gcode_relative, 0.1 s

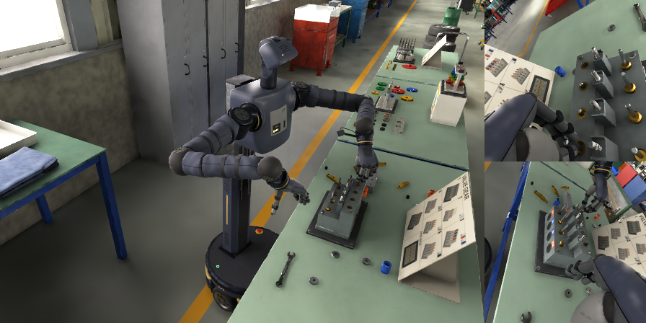R 420 -370 1089, 0 1 -100, 21 98 1, 96, tips 15 -12 123, 21 106 124, 4 106 125, -13 107 122, -28 104 102. L 505 61 1020, 0 0 -100, -69 73 0, 0, tips 15 -38 124, 24 -53 126, 6 -51 125, -9 -41 63, -21 -39 58. Base. Camera 883 -1178 1823, -54 66 -53, 76 65 3

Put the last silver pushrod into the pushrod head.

T2 G91 G1 X-0.7 Y0.1 Z-6.7 A0.0 B0.0 C0.0 S0.6
